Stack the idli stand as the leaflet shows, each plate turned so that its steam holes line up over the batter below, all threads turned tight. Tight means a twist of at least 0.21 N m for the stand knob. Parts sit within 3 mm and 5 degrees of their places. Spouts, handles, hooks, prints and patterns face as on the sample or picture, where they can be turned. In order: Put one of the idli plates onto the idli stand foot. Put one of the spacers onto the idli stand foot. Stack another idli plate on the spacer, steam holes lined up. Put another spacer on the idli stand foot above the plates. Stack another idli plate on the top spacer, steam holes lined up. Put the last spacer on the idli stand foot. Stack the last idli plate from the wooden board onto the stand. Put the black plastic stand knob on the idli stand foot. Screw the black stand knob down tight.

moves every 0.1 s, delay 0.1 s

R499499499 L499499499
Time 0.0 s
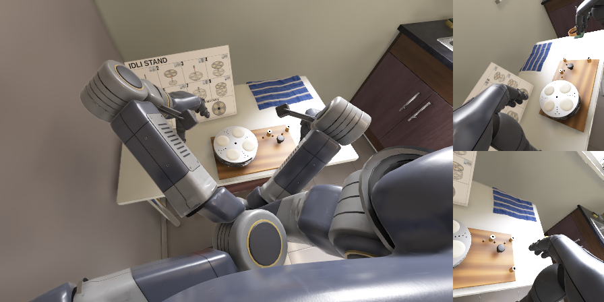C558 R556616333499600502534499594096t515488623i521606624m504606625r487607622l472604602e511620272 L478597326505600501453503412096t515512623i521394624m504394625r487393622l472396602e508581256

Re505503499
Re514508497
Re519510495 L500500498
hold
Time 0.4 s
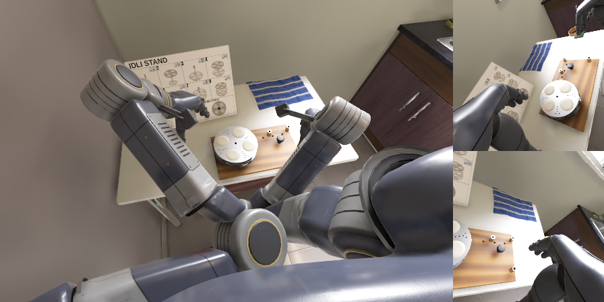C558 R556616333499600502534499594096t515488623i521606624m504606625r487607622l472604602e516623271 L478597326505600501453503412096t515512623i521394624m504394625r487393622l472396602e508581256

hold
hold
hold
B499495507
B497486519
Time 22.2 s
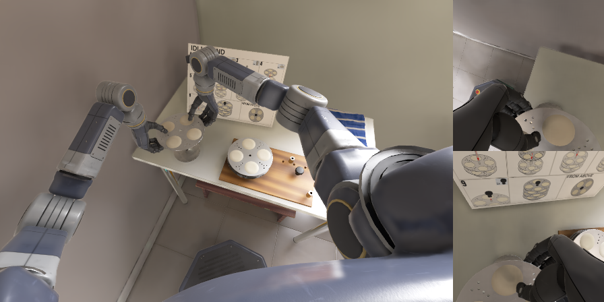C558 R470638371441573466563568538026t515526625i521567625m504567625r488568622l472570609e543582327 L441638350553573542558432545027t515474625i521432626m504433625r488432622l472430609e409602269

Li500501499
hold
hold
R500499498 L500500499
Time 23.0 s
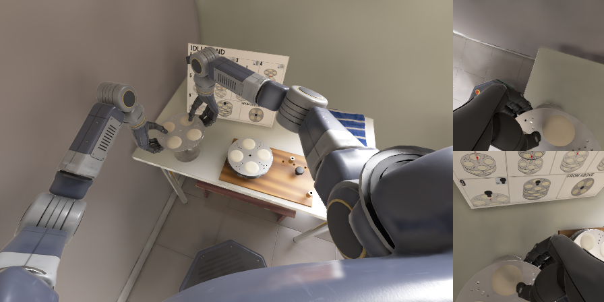C558 R470640371441573466563568538026t515526625i521567625m504567625r487568622l472570609e543582327 L440640350553573542558432545026t515474625i521433625m504433625r488432621l472430609e410602268

R500511499 L500511499
R501518498 L500519499
R501525498501500500500r501500500 L500525498501500500500
R500529499e493508496 L501529498e503507494
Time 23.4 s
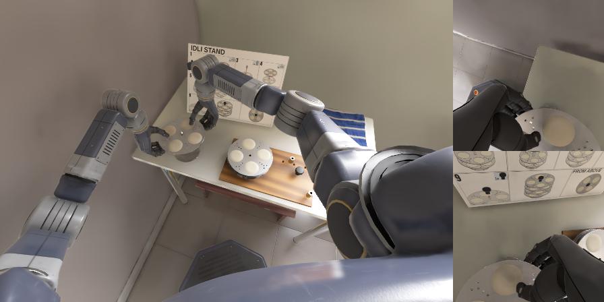C558 R470648371441573466563568538026t515526625i521567625m504567625r487568622l472570609e542586325 L440648350553573542558432544026t515474625i521433625m504433625r488432621l472430609e411605266

R500530499e491507496 L500530498e503506496
R501530499501500500500e490508495 L500530499i499501500e505506497
R501528499 L500529499e506506497
R501522499 L500523499e505504498
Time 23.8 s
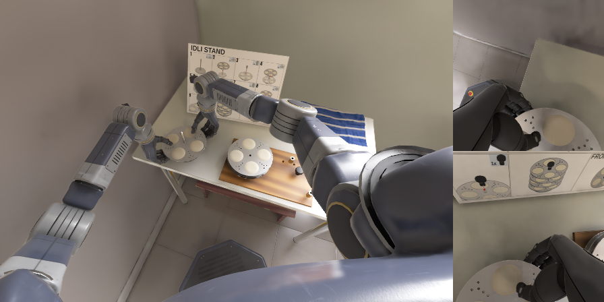C558 R469661371441574466562568539026t515526625i521567625m504567625r488568622l472570609e539589323 L440661350553573543558432544026t515474625i521433625m504433625r487432621l472430609e413608264

R501517498 L500517498e503502499
R501509499 L500509498
R501504499r499499499 L500504498
R504501501r499500500 L497501496
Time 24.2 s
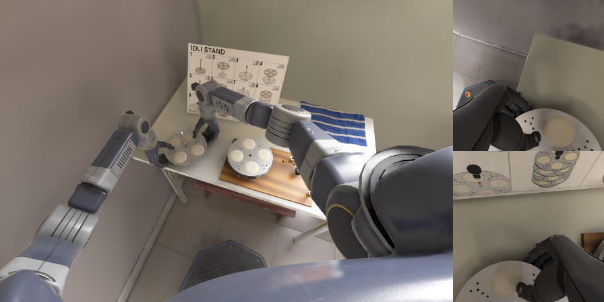C558 R470666371441574466562568539026t515526625i521567625m504567625r488567621l472570609e537591322 L440666350553573543558432544026t515474625i520433625m504433625r487433621l472430609e414609264

R507500503 L493500494i500499500
R511499506i500501500 L489500492
R513499508 L488500490
R510499505 L492499493501500500500
